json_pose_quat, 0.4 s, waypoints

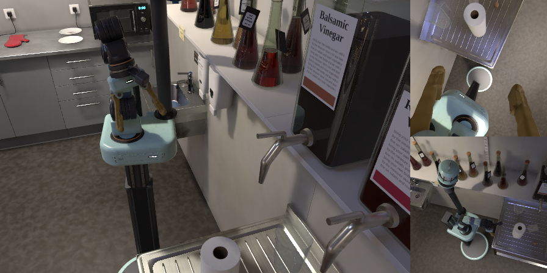R 318 73 1438, 17 22 -96, 32 -93 -16, 100. Camera 1060 128 1885, -81 12 -57, 14 99 1
{"arm": {"position": [0.318, 0.073, 1.438], "rotation": [0.099, -0.978, -0.151, -0.103], "gripper": 0.100}}

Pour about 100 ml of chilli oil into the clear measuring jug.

{"arm": {"position": [0.306, 0.135, 1.463], "rotation": [0.176, -0.931, -0.261, -0.183]}}
